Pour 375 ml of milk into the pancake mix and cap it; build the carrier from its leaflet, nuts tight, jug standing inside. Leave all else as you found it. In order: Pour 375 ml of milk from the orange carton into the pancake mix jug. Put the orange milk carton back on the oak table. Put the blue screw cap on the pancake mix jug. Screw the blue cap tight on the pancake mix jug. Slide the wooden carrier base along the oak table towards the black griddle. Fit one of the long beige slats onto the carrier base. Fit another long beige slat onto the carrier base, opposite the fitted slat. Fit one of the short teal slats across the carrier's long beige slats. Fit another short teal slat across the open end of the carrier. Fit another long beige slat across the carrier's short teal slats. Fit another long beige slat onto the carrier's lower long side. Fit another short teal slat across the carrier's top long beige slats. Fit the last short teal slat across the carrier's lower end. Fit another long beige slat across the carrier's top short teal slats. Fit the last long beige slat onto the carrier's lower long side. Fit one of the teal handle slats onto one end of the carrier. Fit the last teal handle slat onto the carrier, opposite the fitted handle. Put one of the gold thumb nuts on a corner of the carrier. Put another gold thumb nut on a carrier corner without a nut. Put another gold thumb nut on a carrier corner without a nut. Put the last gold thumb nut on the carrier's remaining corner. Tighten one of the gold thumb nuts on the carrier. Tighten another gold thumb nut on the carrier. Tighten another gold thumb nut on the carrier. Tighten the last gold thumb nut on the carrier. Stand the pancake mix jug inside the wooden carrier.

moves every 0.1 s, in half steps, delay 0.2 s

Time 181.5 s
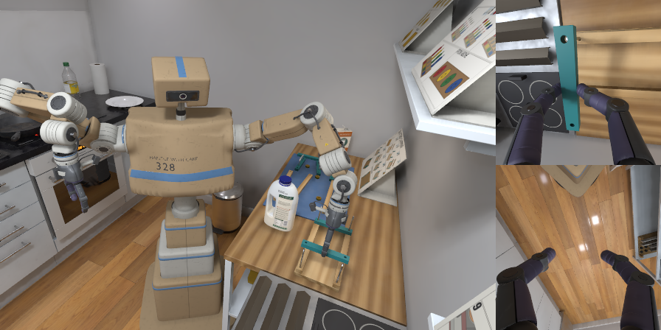C530 R381647425500600499575500434062t500460646i500539647e334576453 L580674422492598484540518590015t500504647i500473653e567585487

L500512503
L500506503
hold
L497498503
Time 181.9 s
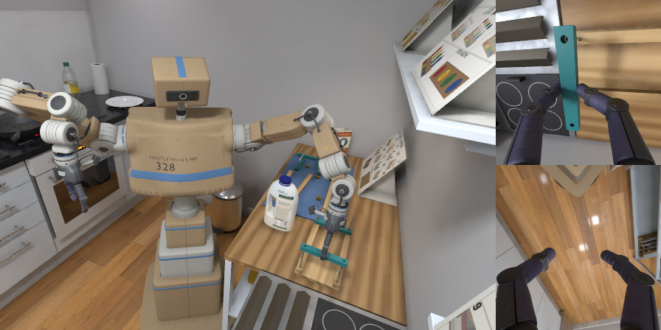C530 R381647425500600499575500434062t500460646i500539647e334576453 L580677422492598484540518590015t500504647i500473653e567587485

hold
L497498503
L499506502
L499514502
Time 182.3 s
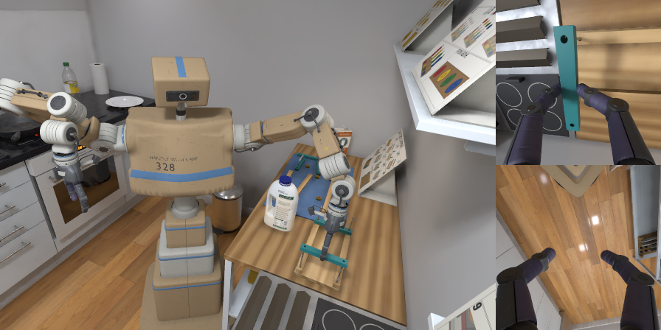C530 R381647425500600499575500434062t500460646i500539647e334576453 L579677422492598484540518590015t500504647i500473653e567587485

L499512502
hold
hold
hold
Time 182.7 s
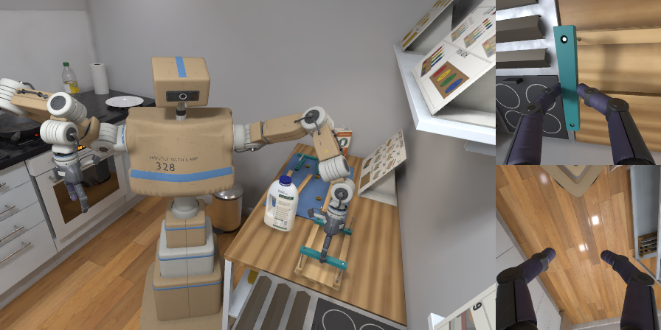C530 R381647425500600500575500434062t500460646i500539647e334576453 L579680421492598484540518590015t500504647i500473653e568589485

L497520503
L497542503
L500554503
L500554503
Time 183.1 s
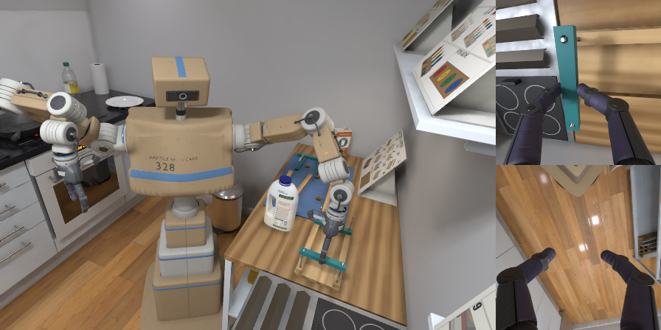C530 R381647425500600499575500434062t500460646i500539647e334576453 L579683422492598484540518590015t500504647i500473653e568590484

L499554502
L497548503
L497534503
L499516502
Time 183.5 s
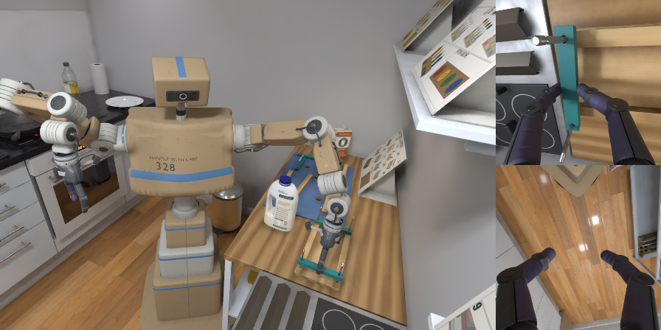C530 R381647425500600499575500434062t500460646i500539647e334576453 L579695422492598484540518590015t500504647i500473653e570596482

L499504502
hold
hold
Lt500513500i500487498
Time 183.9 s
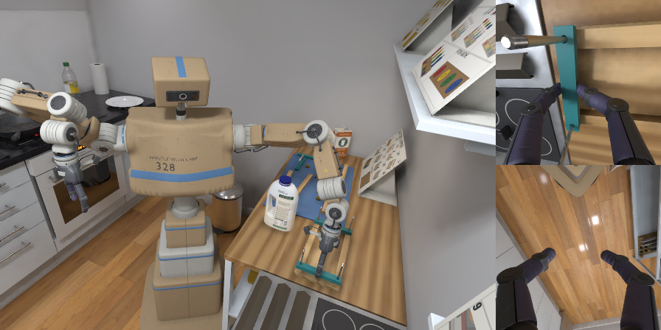C530 R381647425500600499575500434062t500460646i500539647e334576453 L579699422492598484540518590015t500504647i500472653e570599481

Lt500514498i500481495
Lt500512497i500478493
Lt500507500i500486496
Lt500500501i500500498
